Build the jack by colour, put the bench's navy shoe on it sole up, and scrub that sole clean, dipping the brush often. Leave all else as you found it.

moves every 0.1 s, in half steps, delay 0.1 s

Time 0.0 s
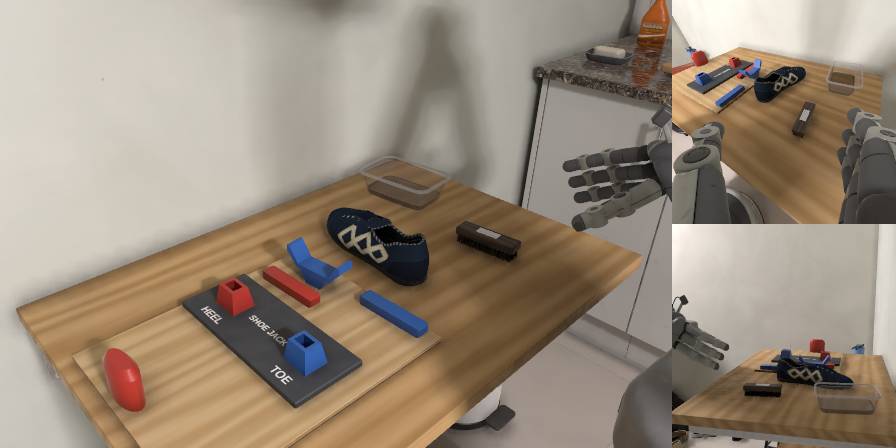C530 R596614461414545524532509594152t500408676i530590678m500590678r470590678e632497399

hold
B505500500
B519500500
B534500501
B543500501
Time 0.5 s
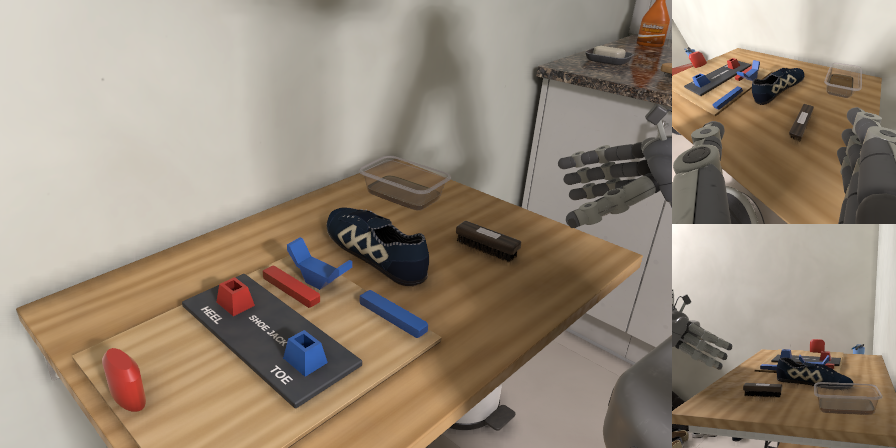C530 R592614467414545525532509594152t500408676i530590678m500590678r470590678e627497406

B543500501
B534500501
B518500501
hold
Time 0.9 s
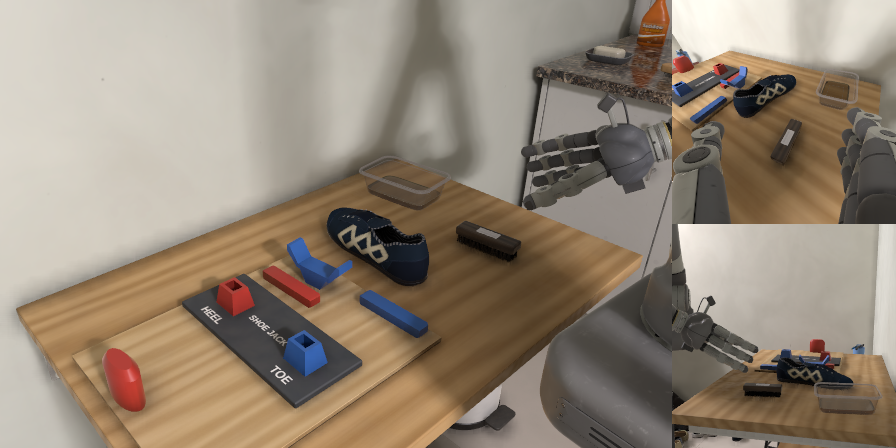C530 R582614479414546524531509595152t500408676i530590678m500590678r470590678e618497417

hold
hold
hold
hold
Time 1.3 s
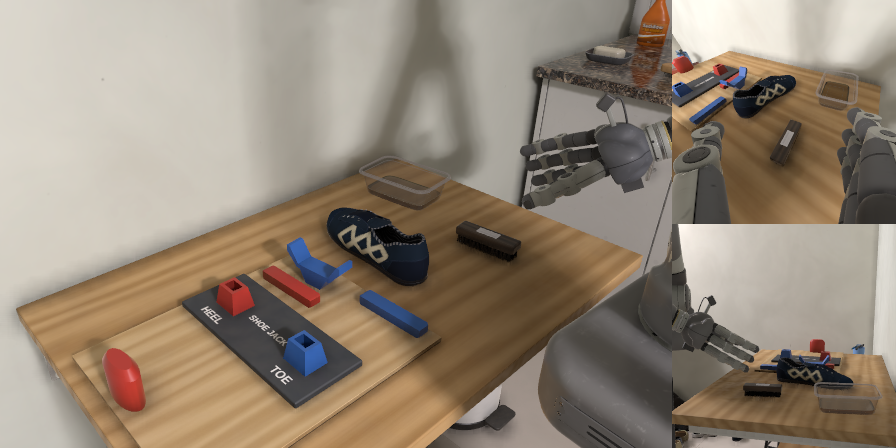C530 R583614478414546524531509595152t500408676i530590678m500590678r470590678e618497417

hold
hold
R482492506498504494500t500506500i500494500m500494500r500494500
R464482512495510489500t500512500i500488500m500488500r500488500
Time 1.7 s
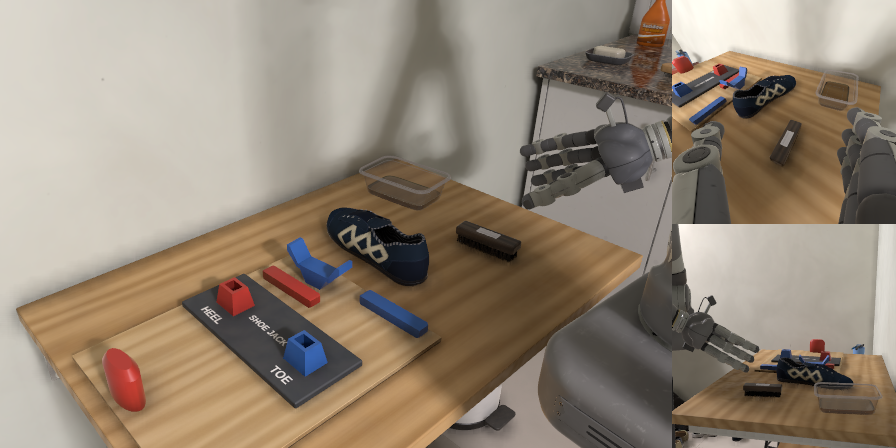C530 R582613479415547525533509594152t500409676i530589678m500589678r470588678e617496416

R446472517491516481500t500511500i500489500m500489500r500489500
R438470520491518477500t500509499i500490499m500490499r500490499
R433470517490520475500t500507499i500490499m500490499r500490499
R432476512490520475500t500507500i500489500m500489500r500489500
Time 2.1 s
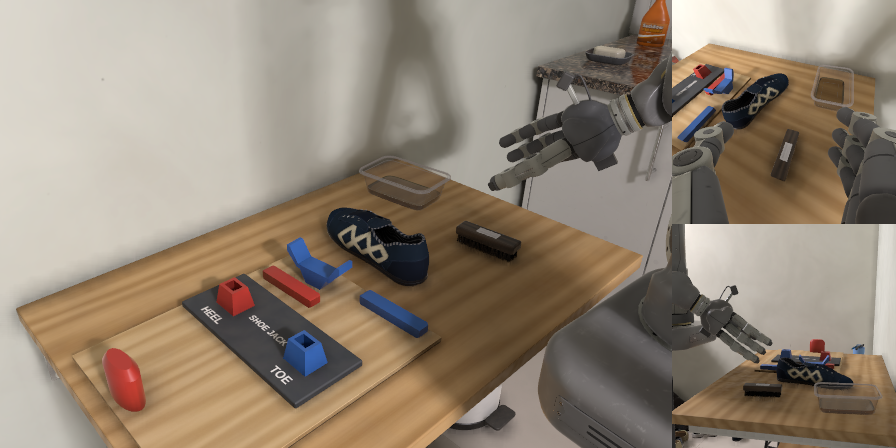C530 R569608483427561531546510588127t500422676i530573678m500573678r470573678e603488402

R433480507487520475500t500507500i500488500m500488500r500488500
R437486502485520476500t500507500i500488500m500488500r500488500
R443492497486520478500t500508499i500488500m500488500r500488500
R448496493489518481500t500508499i500488500m500488500r500488500
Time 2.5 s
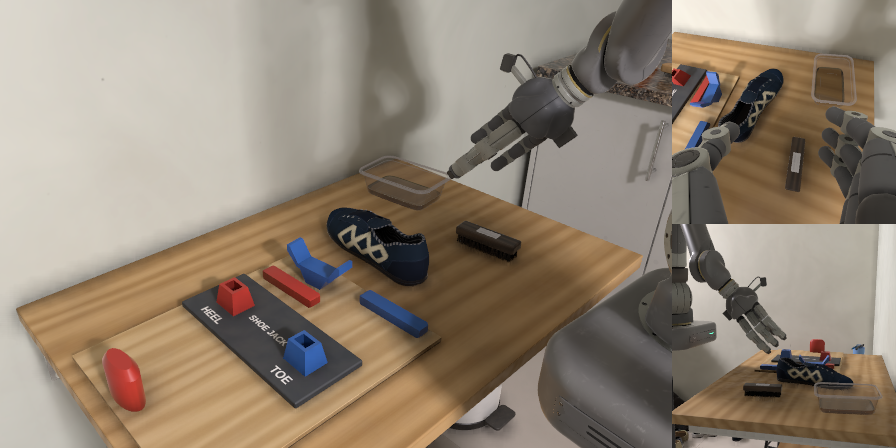C530 R555605483444576533560509579105t500430676i530558678m500558678r470558678e596484389

R453500490489516481500t500509499i500488500m500488500r500488500
R456504487488516484500t500510500i500488500m500488500r500488500
R459506485488516484500t500511500i500488500m500488500r500488500
R461510481488514484500t500511500i500488500m500488500r500488500
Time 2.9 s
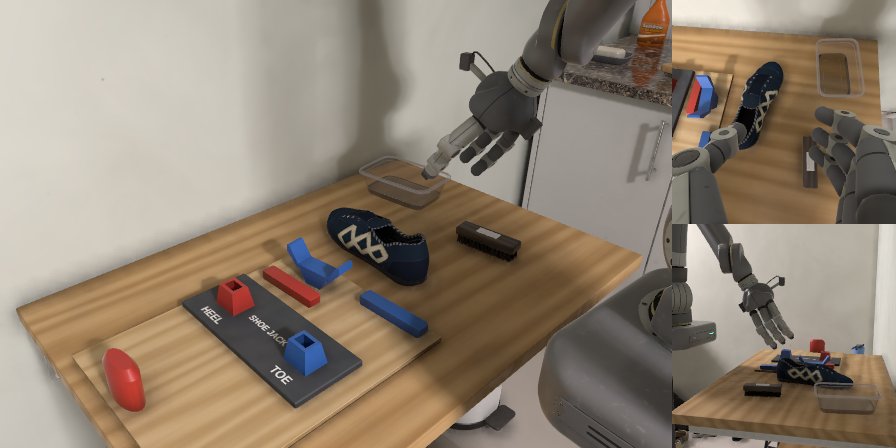C530 R546606481459585532570507571080t500441676i530544678m500544678r470544678e593484385

R465514479487514485500t500511500i500489500m500489500r500489500
R465518476487516485500t500512500i500495500m500495500r500495500
R463522470485518486500t500512500i500496500m500496500r500496500
R462524466484518485500t500512500
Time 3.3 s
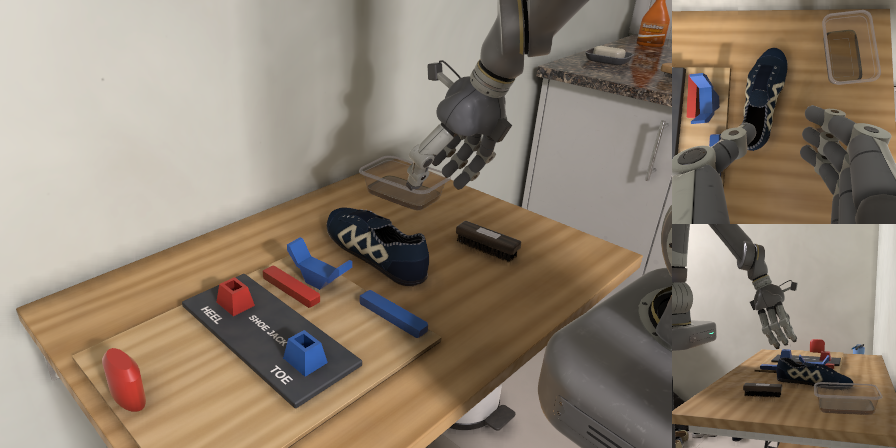C530 R538610475472592527578506562058t500454676i530535678m500535678r470535678e590484387

R469522471487514485500t500503500i500499500m500499500r500499500
R479518478490510490500t500505499i500496499m500496499r500496499
R488510487494506495500t500502500i500499500m500499500r500499500
Rt500505500
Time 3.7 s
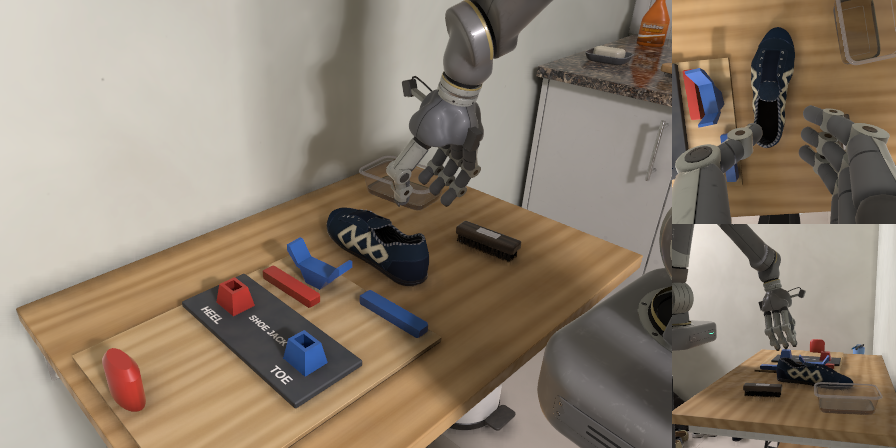C530 R533614470482596521583504555048t500460675i530532678m500532678r470532678e587485390

hold
Rt500504500i500498500m500498500r500498500
R501502502t500502500
R500526500t500505500i500495500m500495500r500495500
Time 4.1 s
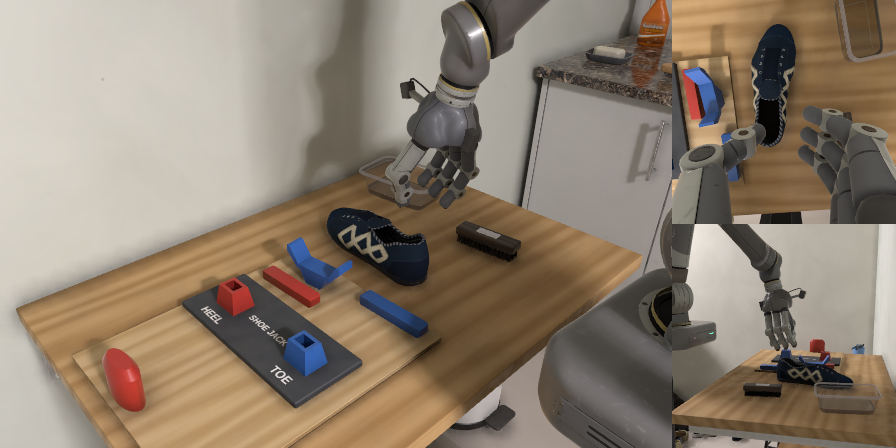C530 R533614470482596521584504555044t500464676i530531678m500531678r470531678e586485391

R497556500500502500500i500495500m500495500r500495500
R496576501t500504500i500495500m500495500r500495500
R497582500t500504500i500495500m500495500r500495500
R500572500t500504500i500495500m500495500r500495500
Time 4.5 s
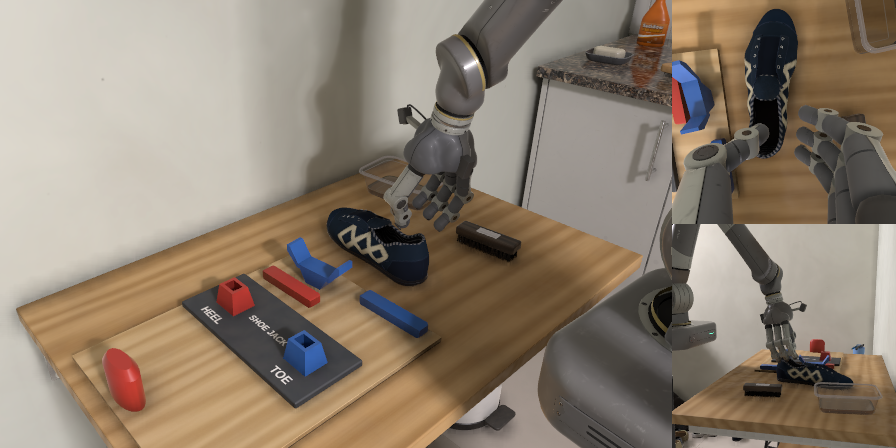C530 R532629470482596521584504554033t500469676i530525678m500525678r470525678e581489401

R502560499t500504500i500495500m500495500r500495500
R499540498t500504500i500495500m500495500r500495500
R499524498t500504500i500495500m500495500r500495500
R500512500t500504500i500495500m500495500r500495500
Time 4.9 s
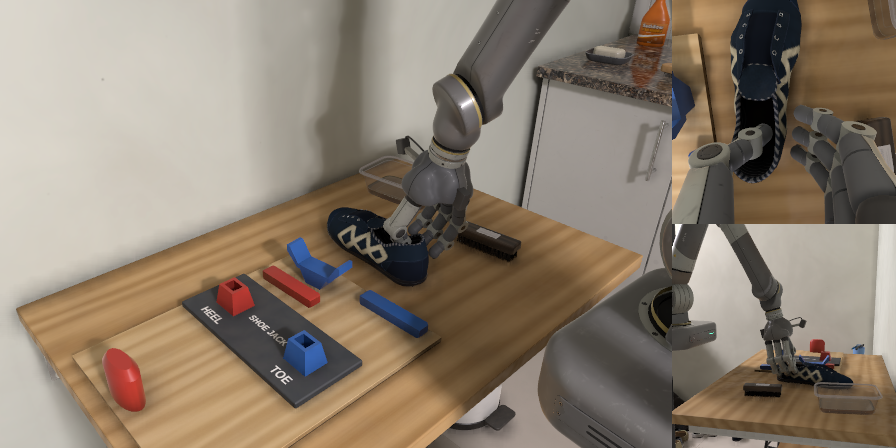C530 R532639470482596521584504554022t500474675i530520678m500520678r470520678e577492408

Rt500504500i500495500m500495500r500495500
Rt500504500i500495500m500495500r500495500
Rt500504500i500495500m500495500r500495500
Rt500504500i500495500m500495500r500495500
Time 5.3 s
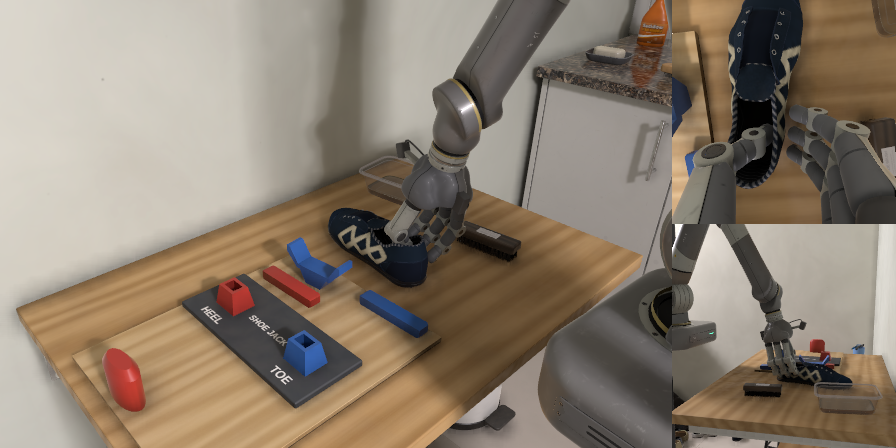C530 R532639470482596521584504554012t500478675i530514678m500514678r470514678e577492408

Rt500504500i500495500m500495500r500495500
Rt500504500i500495500m500495500r500495500
Rt500503499i500499499m500498499r500499499
Rt500511495i500495497m500494496r500495497
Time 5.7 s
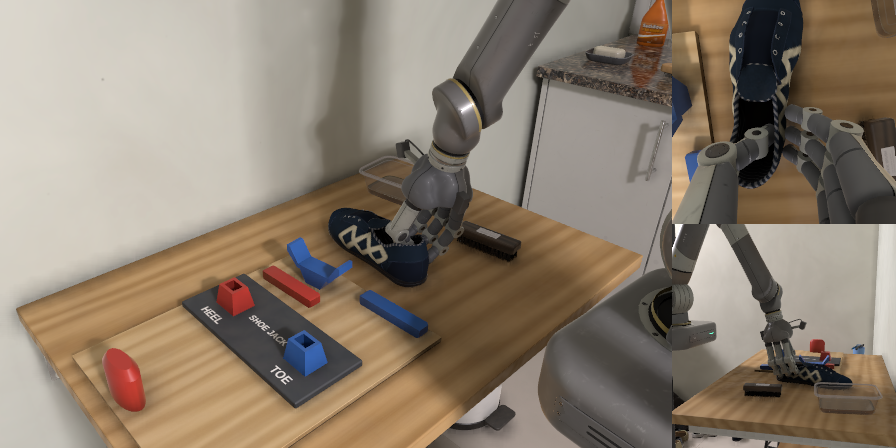C530 R532639470482596521584504554007t500481676i530509678m500511679r470509678e577492408

Rt500520491i500492496m500489495r500491496
Rt500522490i500491496m500487495r500490496
Ri500492497m500486494r500489496
Rm500485494r500489495
hold
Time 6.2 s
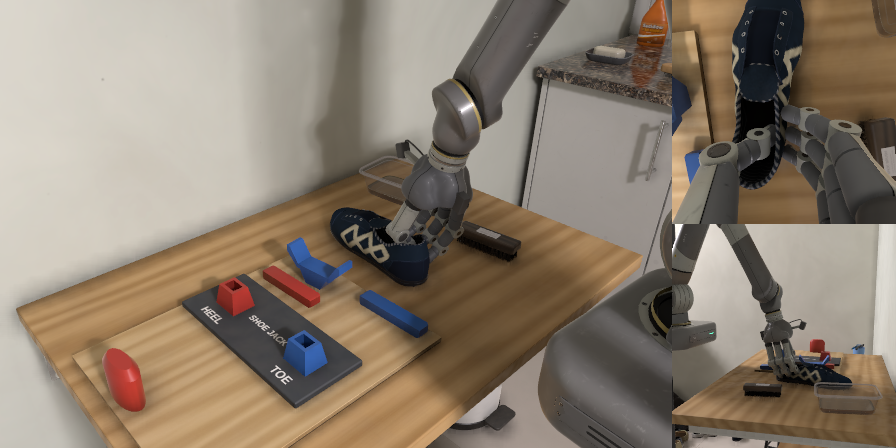C530 R532639470482596521584504554003t500484675i530504676m500510678r470507677e577492408

R500496500
R498476501
R495456506503498500500
R484462519511488502500
R474480532520478503500
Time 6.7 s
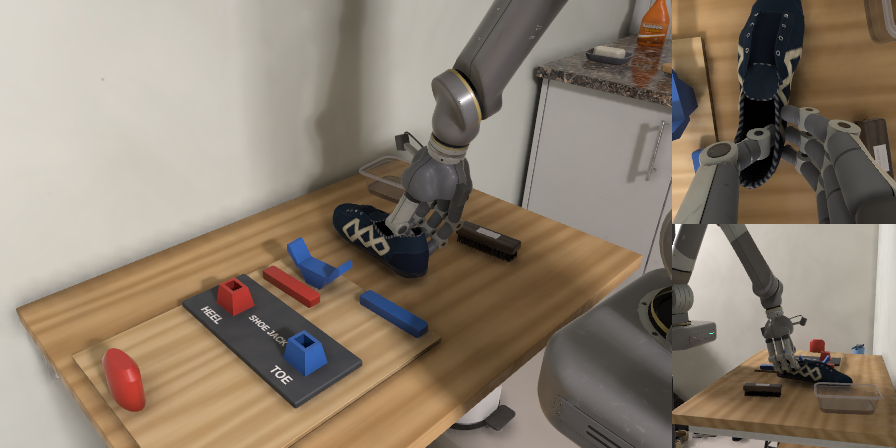C530 R531633471482596523583502556003t500483675i530504676m500510678r470507676e579490404

R472494536522474503500
R475496530524472502500
R480496524524472502500
R482496523525472504500
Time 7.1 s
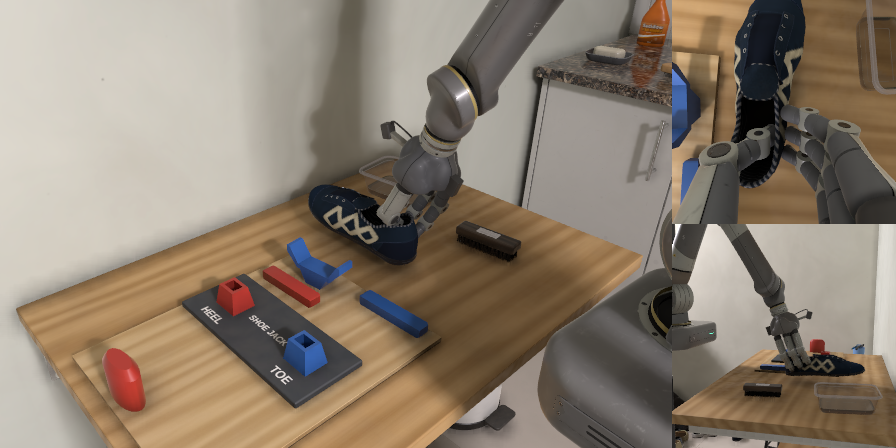C530 R525632479475591534570493571004t500483675i530504676m500510678r470507676e578491406

R483496525527472503500
R482496523527472503500
R481496521524474502500
R485496521524474502500
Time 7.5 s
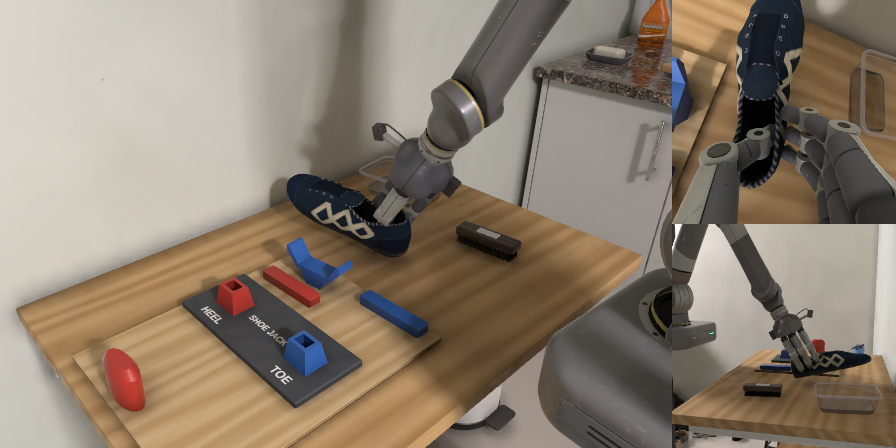C530 R521631484466583544554479582003t500483675i530504676m500510678r470507676e578492409

R485496521525474504500t500521490r500491497
R484498519525474504500
R484498522527474503500
R485498523527474503500
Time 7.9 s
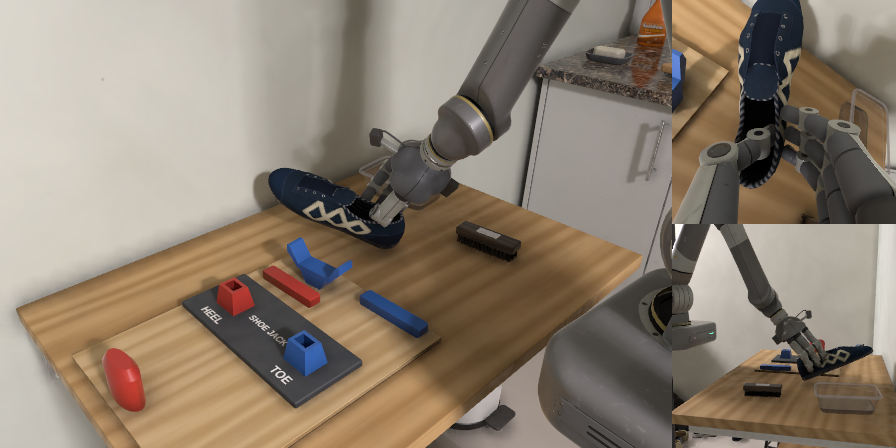C530 R517630489455574551537463586003t500483675i530504676m500510678r470507677e577495413

R485498521525474504500
R487496522525476504500
R485498521528476504500
R484498522528476504500
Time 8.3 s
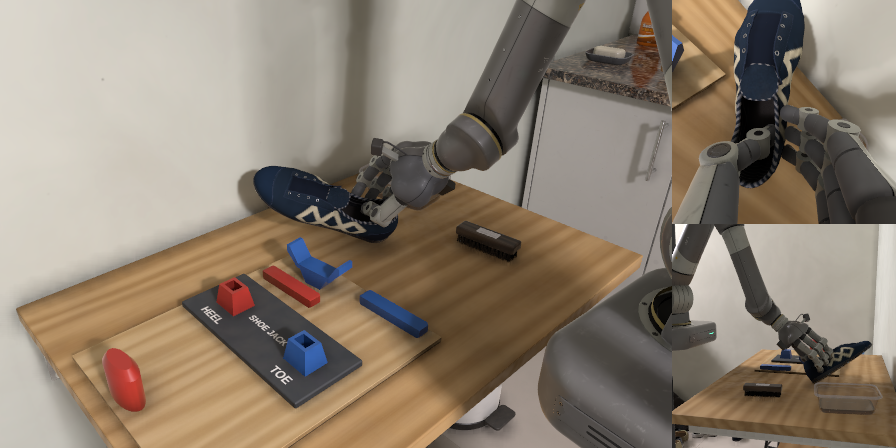C530 R513630494444562555521447582003t500483675i530504676m500510678r470507677e576499420

R485498523528476504500
R483498525528476504500
R483498525529478506500
R483498525531480505500
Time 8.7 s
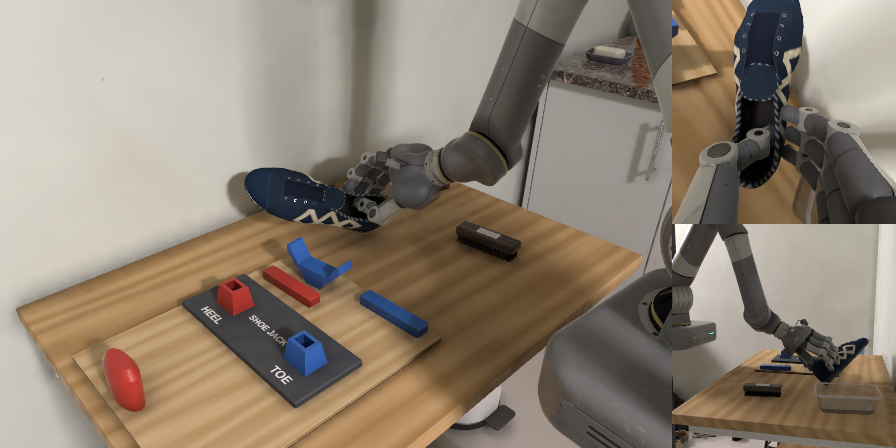C530 R509629499433549555508430571003t500483675i530504676m500510678r470507677e575505429

R484498526531480505500
R482498526531482505500
R480498527531482505500
R478496528531482502500
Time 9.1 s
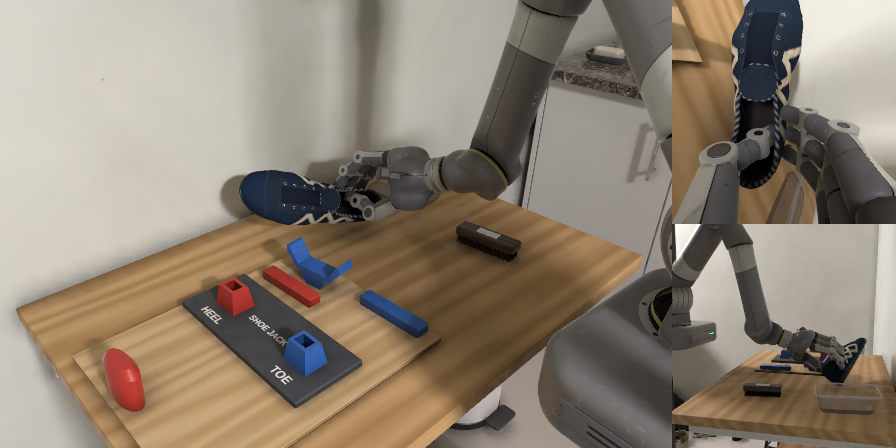C530 R505629505423534554500415553003t500483675i530503676m500510678r470507677e574513438

R480496530533484501500
R478496531532486499500
R478498531529488496500
R478502528528488494500
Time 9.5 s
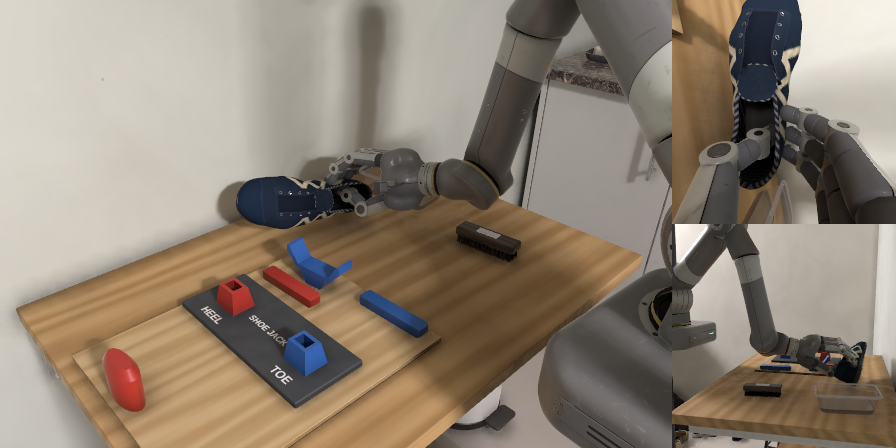C530 R500628512417522551493405531004t500483675i530503675m500510678r470507677e572521444

R484516519519492496500
R493528510510496497500
R498522504
hold
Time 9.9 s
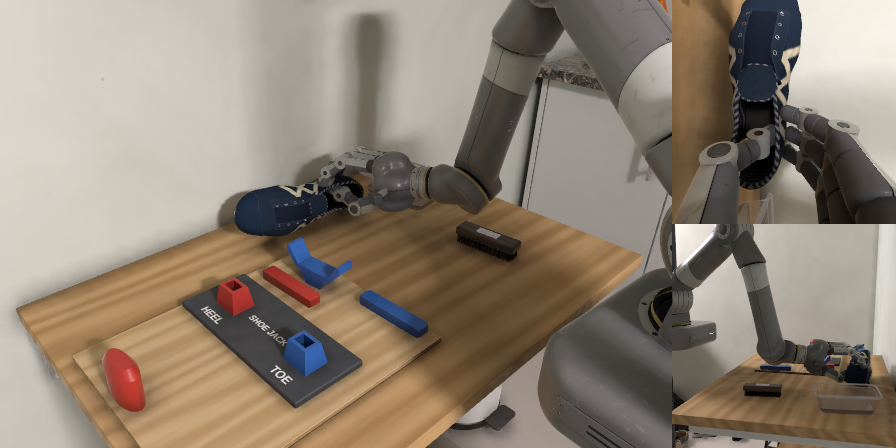C530 R497632515415519550488402518004t500483675i530503675m500510678r470507677e570527448

hold
hold
R500502500t500512495i500497498m500492496r500494497
R500506500494500499500t500501500i500499500m500499500r500499500
R500506500485500496500t500499500i500501500m500501500r500501500
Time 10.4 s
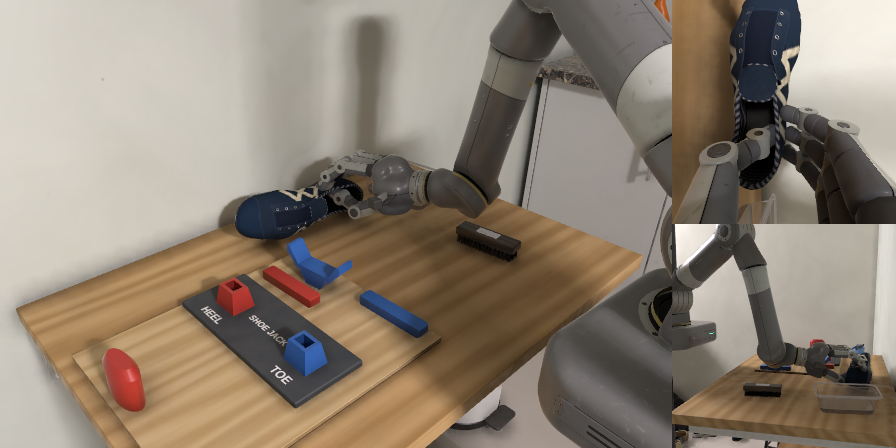C530 R497633516415519550488402518004t500483675i530503675m500510678r470508677e570527448

R502506499479500491500t500498500i500503500m500503500r500503500
R502504499475500489500t500497500i500504500m500504500r500504500
R499504496473500490500t500493500i500512501m500510500r500511500e490474475
R503502488476500490500t500490500i500516502m500513500r500513500
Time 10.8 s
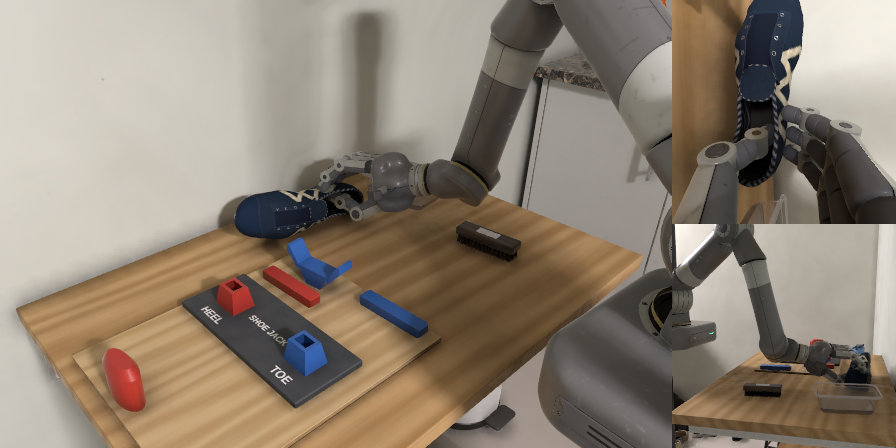C530 R497634515417532545483407534011t500479676i530507676m500514678r470512678e568522444

R510500473479500491500t500494500i500515502r500516500
R518490457477500489500t500498500m500505500r500510500
R521484450477500489500i500505501r500503500
R512488466485500493500r500498500
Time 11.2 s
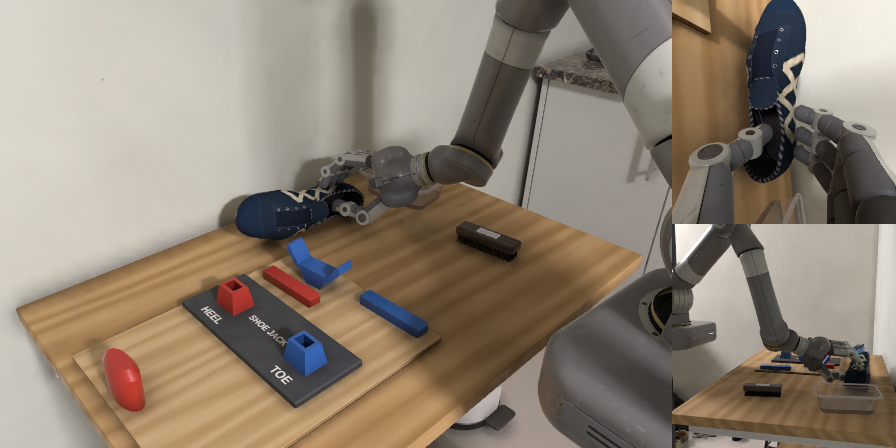C530 R500633508420545539477416549029t500473676i530523678m500525678r470527678e570513437

hold
hold
hold
R505482489490498497500t500496500i500505500m500504500r500504500
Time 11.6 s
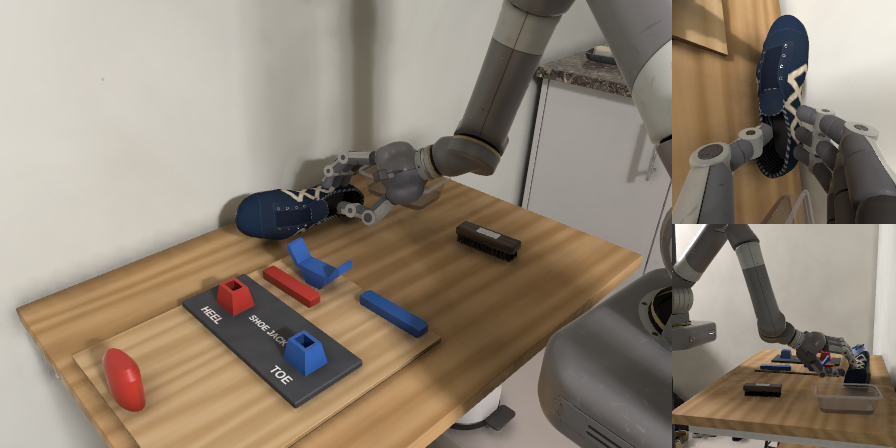C530 R501633505421548537475419553029t500473676i530524678m500525678r470525678e570512436

R509466479481500494500t500487500i500513500m500513500r500513500
R510450470480512493500i500513500
R508444470480522493500
R504450468482526493500
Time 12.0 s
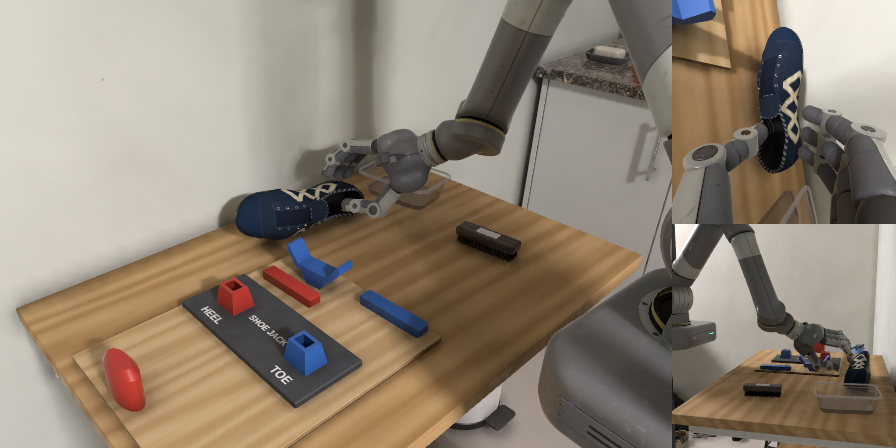C530 R503625500425556535476427564050t500463676i530536678m500536678r470536678e574501424

R504464468484530495500
R504474465485532496500
R506478461485532496500
R508482457482532496500
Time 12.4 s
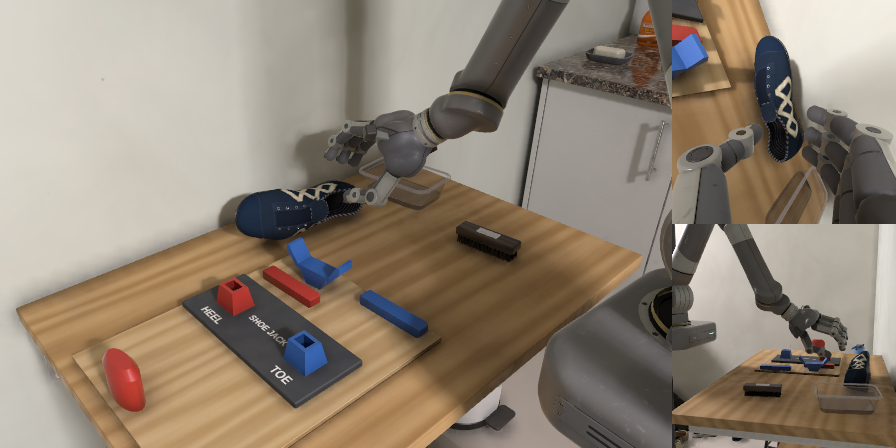C530 R504617493436563543490437577054t500460676i530538678m500538678r470538678e576493409

R506486454480530497500
R507486452482530499500
R508488450482530499500
R510490446479530498500
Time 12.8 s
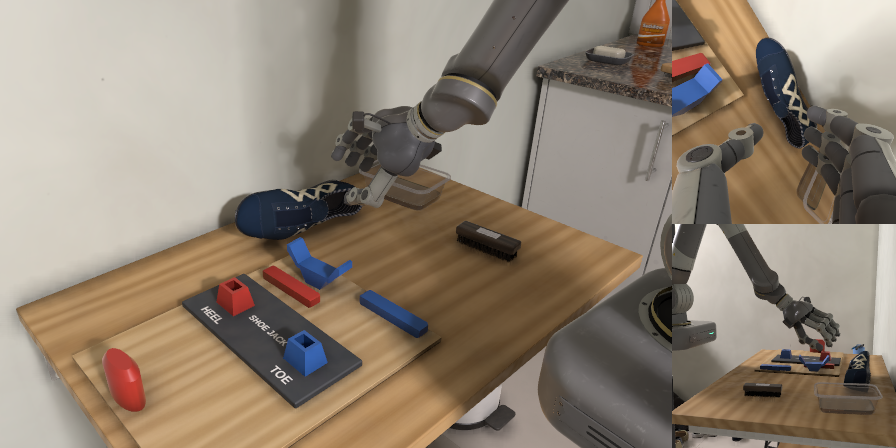C530 R506614483448570548509449585054t500460676i530538678m500538678r470538678e578488397

R510490446479528498500
R509492444479528498500
R508494442477528499500
R509498441477528499500
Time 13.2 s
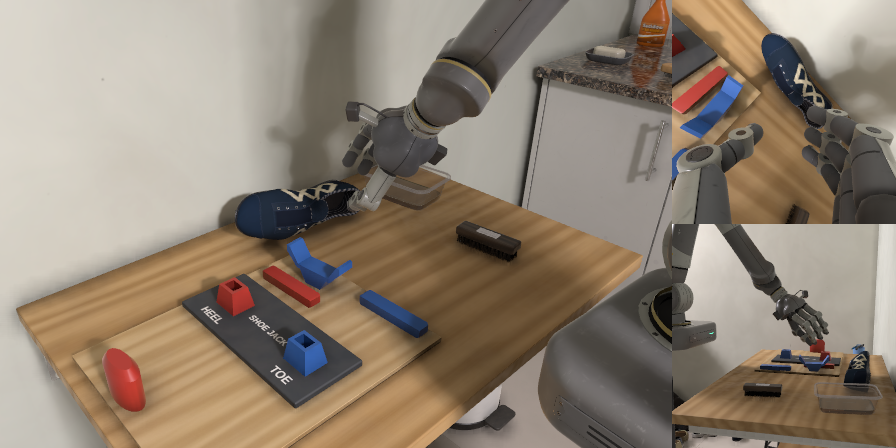C530 R509612471459578546528463588054t500460676i530538678m500538678r470538678e583485387

R512500445477526499500
R509502441474526499500
R510504443473526497500
R510508443473524497500
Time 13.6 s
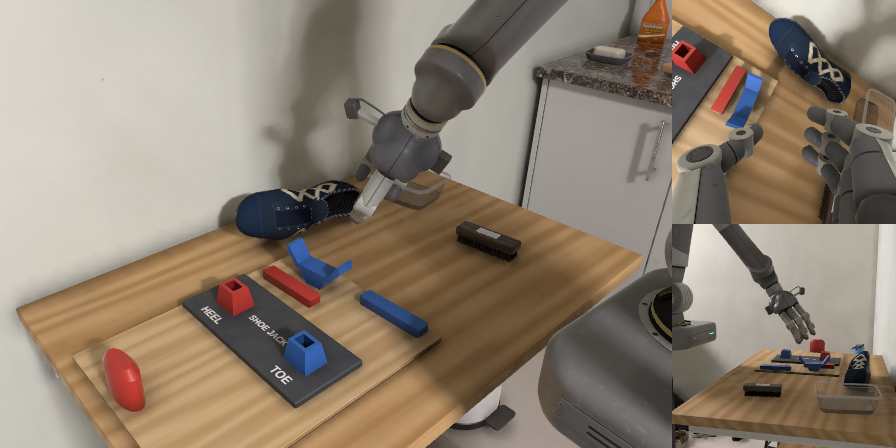C530 R512612458468586539547479586054t500460676i530538678m500538678r470538678e586484381

R509512444473524497500
R508514447474524494500
R509518449474522494500
R509526451474522492500
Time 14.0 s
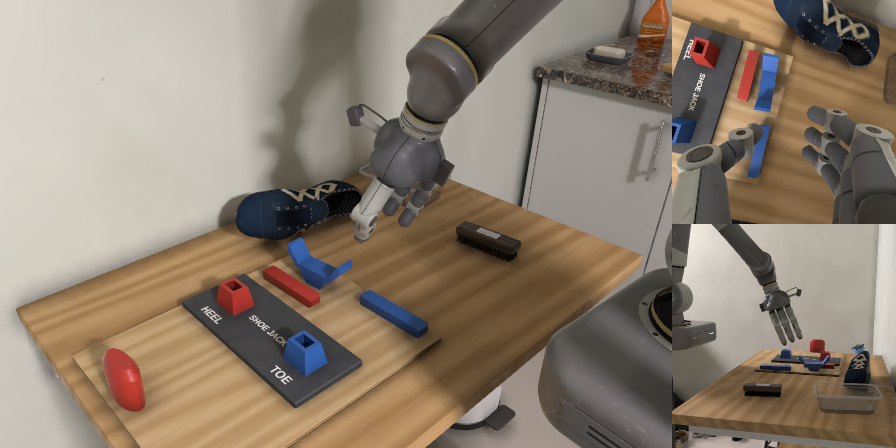C530 R514615445476594526562494578054t500460676i530538678m500538678r470538678e587484380

R508532457476520490500
R504530468479514491500
R502524476485508493500
R503514488492504496500
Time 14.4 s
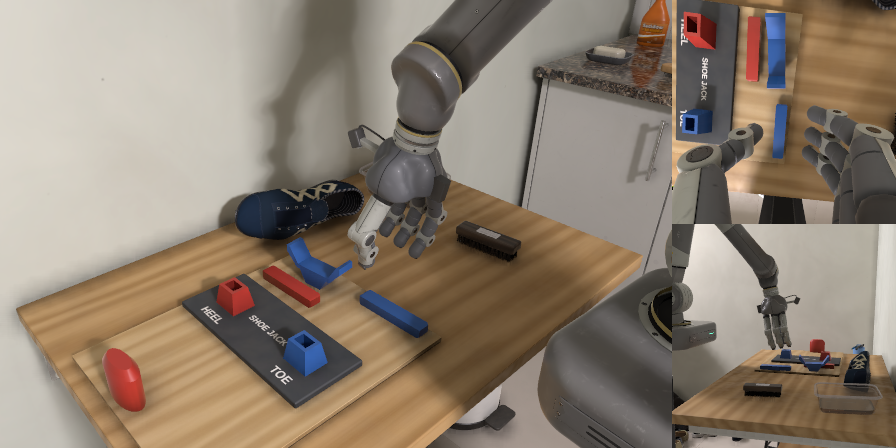C530 R516621436485598513572502570054t500460676i530538678m500538678r470538678e582485384

hold
hold
hold
R497518502494500492500t500504500i500496500m500495500r500496500
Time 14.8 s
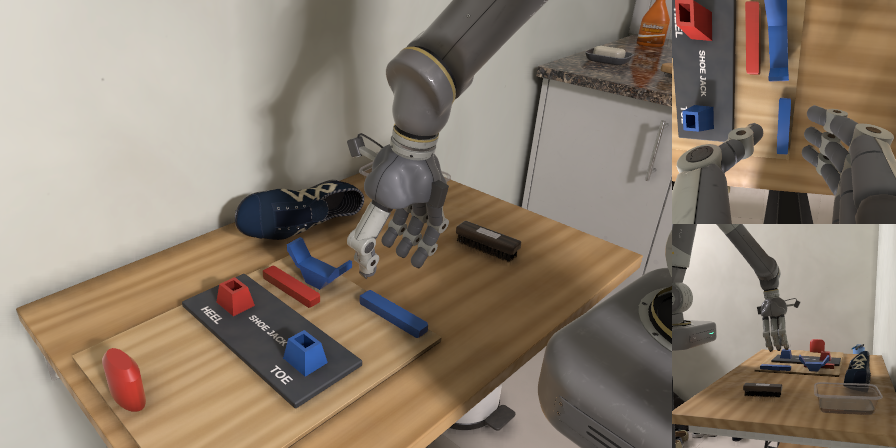C530 R516623435486598511572503569054t500460676i530538678m500538678r470538678e581485384

R494538505488500484500t500505500i500495500e455518553
R491558509485500483500t500505500i500495500m500494500r500496500
R495568506487500485500t500505500i500495500m500494500r500496500
R497564502493500490500t500505500i500495500m500495500r500496500
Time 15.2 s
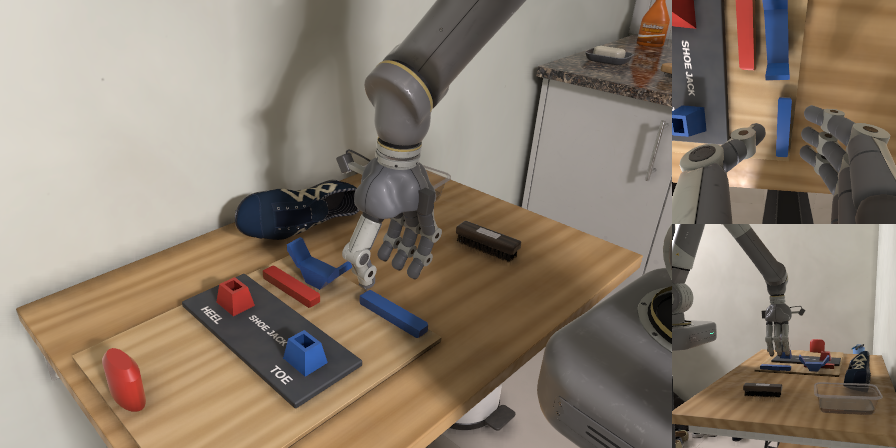C530 R515632436497600502573501569045t500464676i530533678m500532678r470534678e569491398

R498552501498500497500t500505500i500495500m500494500r500496500
R500534500t500505500i500495500m500494500r500496500
R500522500t500505500i500495500m500494500r500496500
R500512500t500505500i500495500m500494500r500496501
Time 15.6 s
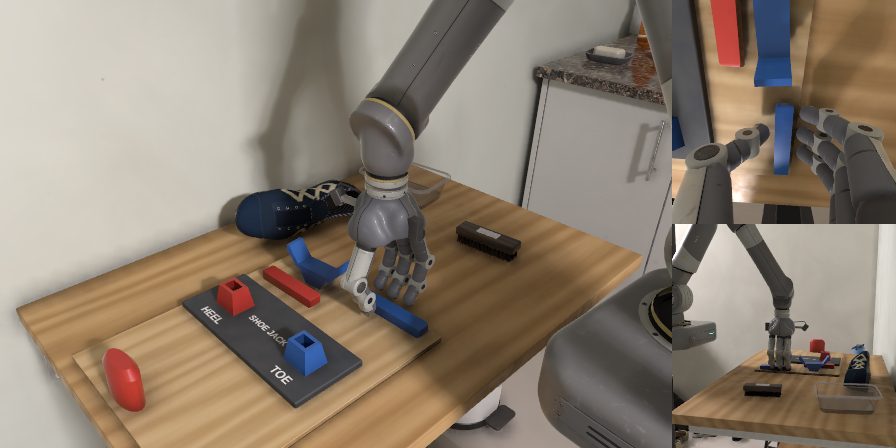C530 R515642436500600499573501569032t500470676i530527678m500525678r470529678e563494403

R502506499t500505500i500495500m500494500r500496501
Rt500505500i500495500m500494500r500495500
Rt500505500i500495500m500494500r500494500
Rt500500499i500495500m500499500r500494500
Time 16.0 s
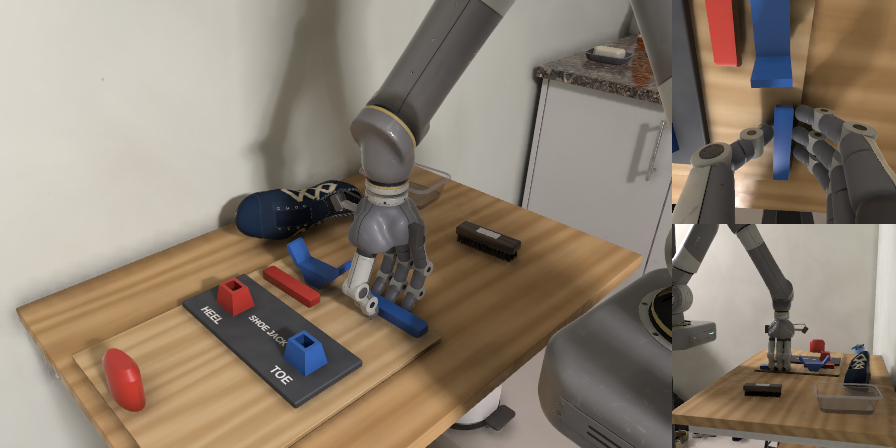C530 R515644436500600500573500569022t500475676i530521678m500520679r470524678e563494403

R500502500t500499500i500495500r500494500
Ri500499500r500494500
Ri500499500m500498500r500499500
Rt500510497i500495498m500494498r500496498
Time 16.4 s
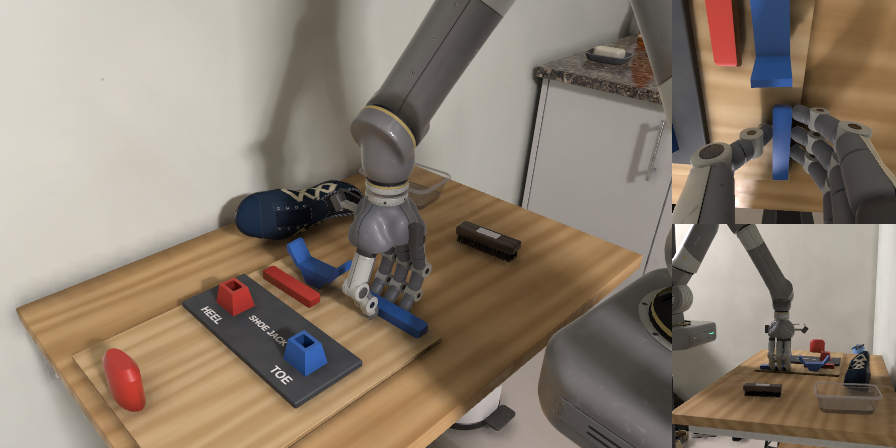C530 R515644436500600500573500569023t500473676i530518679m500519679r470518679e563495403

Rt500519492i500490496m500489496r500492496
Rt500526489i500486495m500487495r500488495
Ri500487495
R500496500t500523490m500487495
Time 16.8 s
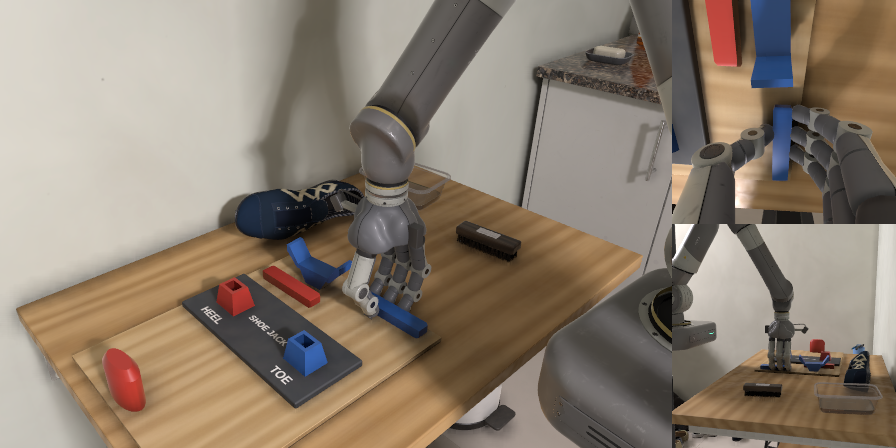C530 R515644436500600500573500569018t500476675i530517678m500517678r470518678e563495403

R500474500
R499448498500498503500
R496424495500492510500
R493408490502488516500
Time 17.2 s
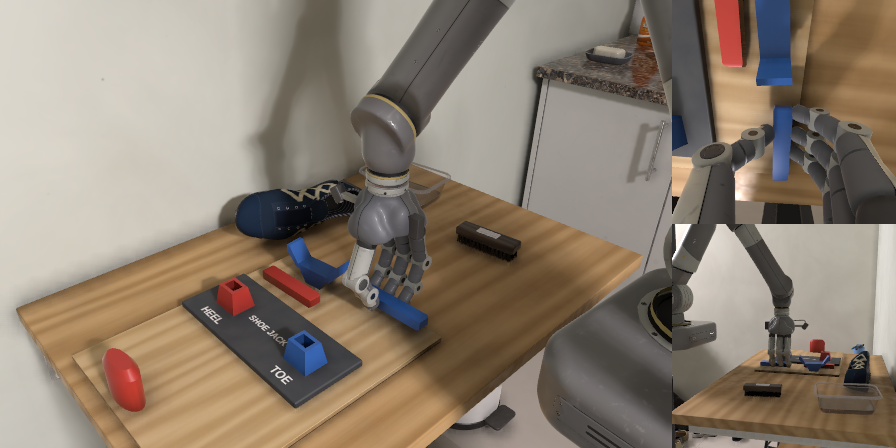C530 R514636436498600500572502570018t500476675i530517678m500518678r470518678e570490397

R489402485502484523500
R487404482500482527500
R485416486500480530500
R483428487500480530500
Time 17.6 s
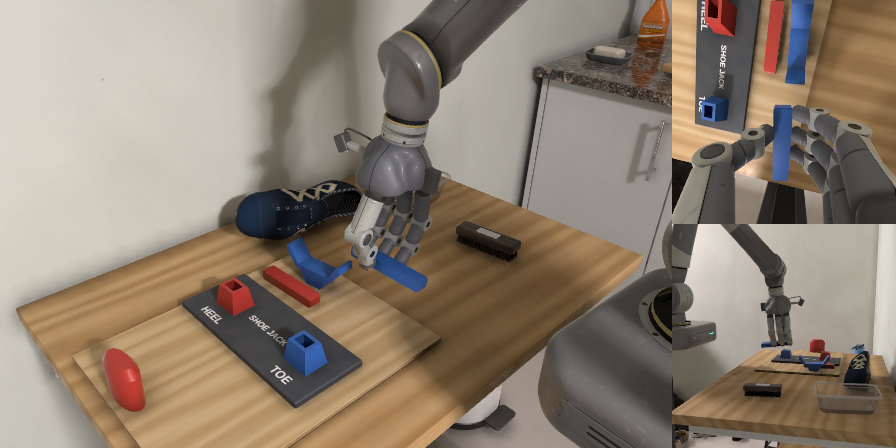C530 R512615432479598500561513578018t500476675i530517678m500518678r470518678e586484382

R482442489500478530500
R480452490500478530500
R479460495500480530500
R479466495501480529500
